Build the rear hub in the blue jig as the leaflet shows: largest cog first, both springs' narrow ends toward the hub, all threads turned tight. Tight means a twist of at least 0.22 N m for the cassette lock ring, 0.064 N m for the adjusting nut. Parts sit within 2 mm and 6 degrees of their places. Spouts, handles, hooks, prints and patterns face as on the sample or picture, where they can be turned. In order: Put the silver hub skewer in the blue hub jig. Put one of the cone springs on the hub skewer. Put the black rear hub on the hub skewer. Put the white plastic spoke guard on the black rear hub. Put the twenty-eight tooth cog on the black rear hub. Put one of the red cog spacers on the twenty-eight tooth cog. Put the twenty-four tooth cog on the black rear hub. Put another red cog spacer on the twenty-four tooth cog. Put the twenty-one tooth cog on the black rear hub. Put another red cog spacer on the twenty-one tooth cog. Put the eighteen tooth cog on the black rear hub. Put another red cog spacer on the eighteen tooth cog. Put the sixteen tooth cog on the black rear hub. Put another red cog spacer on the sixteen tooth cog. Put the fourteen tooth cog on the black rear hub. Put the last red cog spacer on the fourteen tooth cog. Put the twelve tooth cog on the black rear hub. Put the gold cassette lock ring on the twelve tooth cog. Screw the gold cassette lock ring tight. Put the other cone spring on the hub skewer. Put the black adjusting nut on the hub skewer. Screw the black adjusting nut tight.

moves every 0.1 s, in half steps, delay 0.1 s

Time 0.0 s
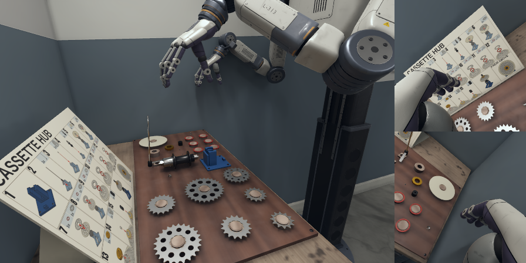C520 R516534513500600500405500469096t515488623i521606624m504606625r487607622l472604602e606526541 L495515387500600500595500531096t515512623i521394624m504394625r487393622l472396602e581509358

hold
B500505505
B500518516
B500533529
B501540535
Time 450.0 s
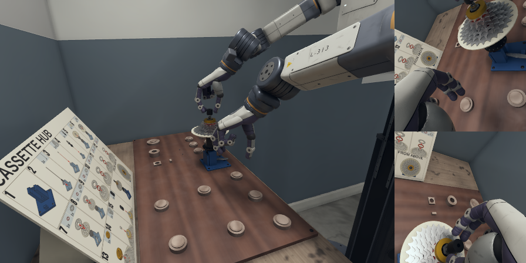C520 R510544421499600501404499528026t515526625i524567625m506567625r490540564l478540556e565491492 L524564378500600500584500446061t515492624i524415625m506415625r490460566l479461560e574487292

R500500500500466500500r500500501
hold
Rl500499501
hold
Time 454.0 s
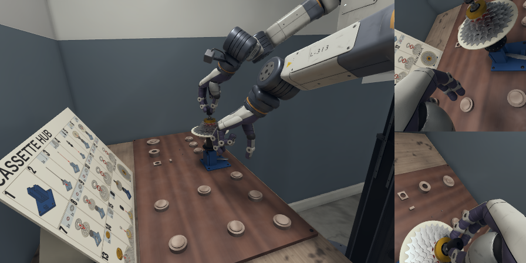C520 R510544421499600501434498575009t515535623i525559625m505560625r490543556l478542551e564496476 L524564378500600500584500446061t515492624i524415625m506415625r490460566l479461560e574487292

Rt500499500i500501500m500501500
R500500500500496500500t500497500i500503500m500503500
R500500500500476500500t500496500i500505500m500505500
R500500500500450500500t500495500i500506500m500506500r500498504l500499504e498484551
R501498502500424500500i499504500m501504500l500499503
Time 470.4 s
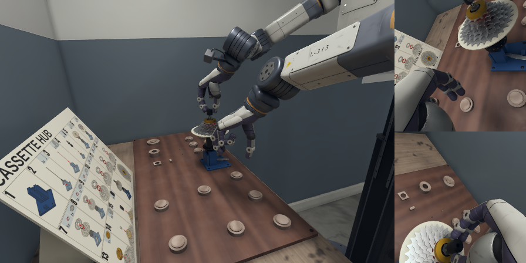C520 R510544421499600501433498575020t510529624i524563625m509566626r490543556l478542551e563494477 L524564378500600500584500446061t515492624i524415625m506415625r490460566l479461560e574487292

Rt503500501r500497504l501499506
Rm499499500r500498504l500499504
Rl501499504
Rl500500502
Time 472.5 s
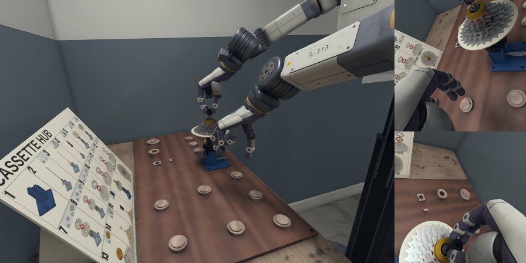C520 R510544421499600501414498551012t516533625i524559626m507561626r490541561l479540555e563492485 L524564378500600500584500446061t515492624i524415625m506415625r490460566l479461560e574487292

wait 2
Rt499506499m500497499
Rt500502499i500499499m500499499
Rt500499500i500501500m500501500
Rt500497500i500503500m500503500
Rt500495500i500505500m500505500
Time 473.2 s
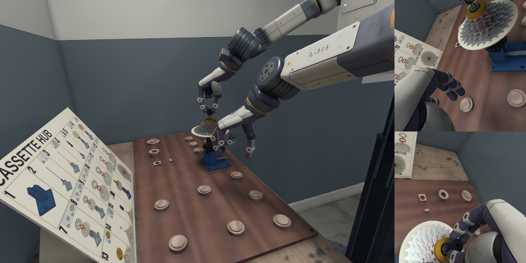C520 R510544421499600501413498550014t516532625i524560626m507562626r490541561l479540555e564492486 L524564378500600500584500446061t515492624i524415625m506415625r490460566l479461560e574487292

R500498500t500487499i499514499m500514499r500500502l500500502
R500484500t500483499i500518499m500517499
R500468500t499487499m500512499r500500502e491482505
R507448499t499494500i500507500r500500502l500500502e488474507
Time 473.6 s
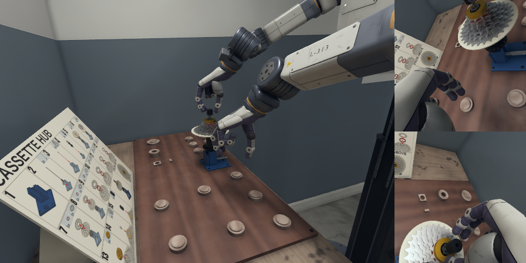C520 R510543421499600501413498550038t516520625i524573625m507574626r490541563l479540557e563492486 L524564378500600500584500446061t515492624i524415625m506415625r490460566l479461560e574487292

R518434500r500500502e486472509
R531428497r500500502
R541432497l500499501
R541448497e490474506
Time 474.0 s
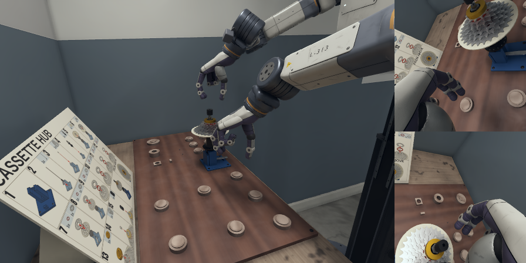C520 R514531421498600501413498550051t515514625i524580625m507580625r490541565l478540558e561487488 L524564378500600500584500446061t515492624i524415625m506415625r490460566l479461560e574487292

R531466497e487466506
R516482497e490474503
hold
R500500500
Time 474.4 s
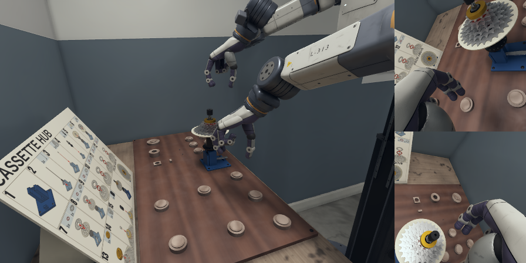C520 R520522420498600501413498550051t515514625i524580625m507580625r490541566l478539559e559481489 L524563378500600500584500446061t515492624i524415625m506415625r490460566l479461560e574487292

hold
hold
hold
hold
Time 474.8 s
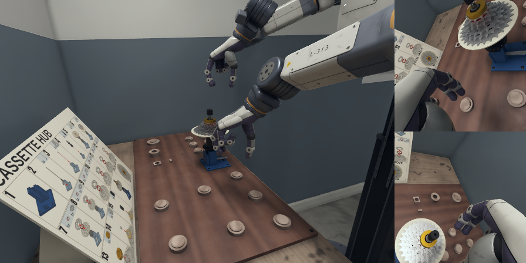C520 R520522420499600501413498550051t515514625i524580625m507580625r490541566l478539559e559481489 L524564378500600500584500446061t515492624i524415625m506415625r490460566l479461560e574487292

hold
hold
hold
hold
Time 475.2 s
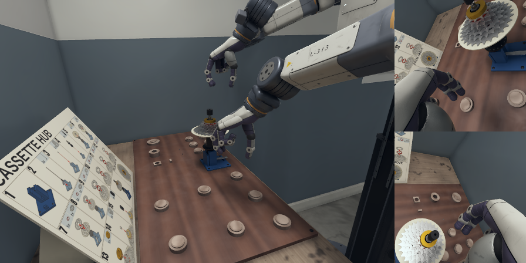C520 R520522420499600501413498550051t515514625i524580625m507580625r490541566l478539559e559481489 L524564378500600500584500446061t515492624i524415625m506415625r490460566l479461560e574487292

done
